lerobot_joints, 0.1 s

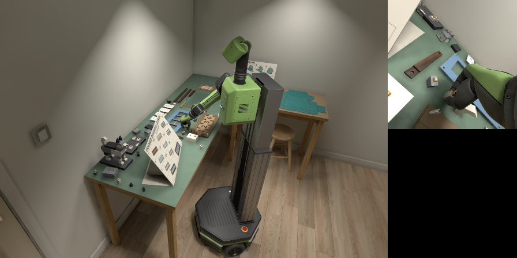R joints -42 55 127 -66 69, 283 -389 27, -8 -15 -99, 89 -45 -1, 3, tips 15 33 124, 16 59 125, 7 44 71, -10 41 62. Torso joints 743. Base. Camera 512 1123 1072, -16 -81 -57, -98 18 2
{"j1.pos": -42.2, "j2.pos": 55.4, "j3.pos": 127.4, "j4.pos": -65.7, "j5.pos": 69.4, "grip.pos": 3, "thumb_x.pos": 14.7, "thumb_y.pos": 32.8, "thumb_z.pos": 124.1, "index_x.pos": 15.9, "index_y.pos": 58.8, "index_z.pos": 125.4, "middle_x.pos": 6.7, "middle_y.pos": 43.5, "middle_z.pos": 70.6, "ring_x.pos": -9.9, "ring_y.pos": 40.5, "ring_z.pos": 62.3, "t1.pos": 743.1, "forward.pos": 0.0, "left.pos": 0.0, "turn_left.pos": 0.0}

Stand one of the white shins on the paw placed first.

{"j1.pos": -43.1, "j2.pos": 57.7, "j3.pos": 128.9, "j4.pos": -66.8, "j5.pos": 71.6, "grip.pos": 0, "thumb_x.pos": 15.9, "thumb_y.pos": 44.9, "thumb_z.pos": 120.7, "index_x.pos": 17.5, "index_y.pos": 48.5, "index_z.pos": 122.1, "middle_x.pos": 6.6, "middle_y.pos": 43.5, "middle_z.pos": 68.3, "ring_x.pos": -9.9, "ring_y.pos": 40.5, "ring_z.pos": 59.6, "t1.pos": 743.1, "forward.pos": 0.0, "left.pos": 0.0, "turn_left.pos": 0.0}
